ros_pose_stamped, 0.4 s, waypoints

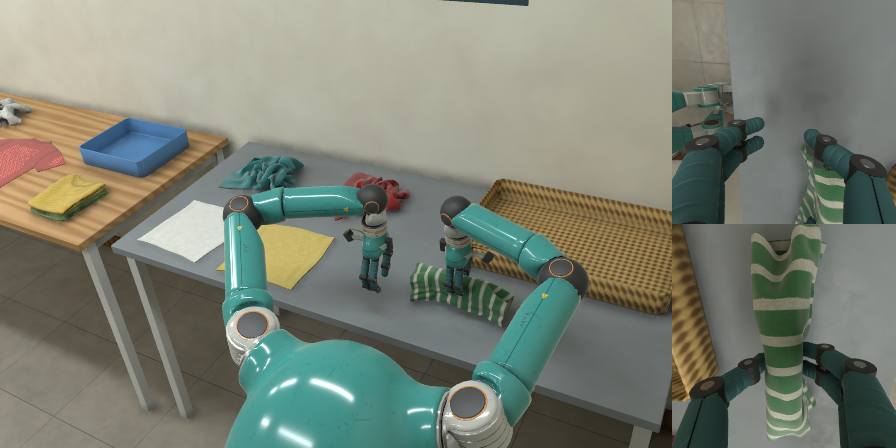R 579 -17 81, 17 1 -99, -99 0 -17, 29, tips 0 -23 145, 12 23 146, -12 23 146. L 500 168 89, 1 0 -100, 100 1 1, 43, tips 0 31 146, 12 -29 147, -12 -30 147. Base. Camera -627 -489 1153, 68 47 -56, 50 -86 -10
right_pose: {position: {x: 0.5789, y: -0.0166, z: 0.0807}, orientation: {x: -0.706, y: 0.703, z: -0.058, w: 0.064}}
right_gripper: {position: 0.0290}
right_thumb: {thumb_x: 0.0000, thumb_y: -0.0232, thumb_z: 0.1451}
right_index: {index_x: 0.0115, index_y: 0.0231, index_z: 0.1462}
right_middle: {middle_x: -0.0115, middle_y: 0.0228, middle_z: 0.1462}
left_pose: {position: {x: 0.4998, y: 0.1684, z: 0.0895}, orientation: {x: 0.704, y: 0.710, z: 0.003, w: 0.004}}
left_gripper: {position: 0.0434}
left_thumb: {thumb_x: 0.0000, thumb_y: 0.0309, thumb_z: 0.1455}
left_index: {index_x: 0.0115, index_y: -0.0294, index_z: 0.1469}
left_middle: {middle_x: -0.0115, middle_y: -0.0299, middle_z: 0.1466}
base: {forward: 0.0000, left: 0.0000, turn_left: 0.000}

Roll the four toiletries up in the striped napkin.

right_pose: {position: {x: 0.5760, y: -0.0166, z: 0.0873}, orientation: {x: -0.702, y: 0.698, z: -0.094, w: 0.100}}
right_gripper: {position: 0.0151}
right_thumb: {thumb_x: 0.0000, thumb_y: -0.0201, thumb_z: 0.1441}
right_index: {index_x: 0.0115, index_y: 0.0210, index_z: 0.1461}
right_middle: {middle_x: -0.0115, middle_y: 0.0202, middle_z: 0.1455}
left_pose: {position: {x: 0.4994, y: 0.1677, z: 0.0897}, orientation: {x: 0.701, y: 0.713, z: 0.000, w: 0.001}}
left_gripper: {position: 0.0440}
left_thumb: {thumb_x: 0.0000, thumb_y: 0.0303, thumb_z: 0.1455}
left_index: {index_x: 0.0115, index_y: -0.0293, index_z: 0.1468}
left_middle: {middle_x: -0.0115, middle_y: -0.0293, middle_z: 0.1466}
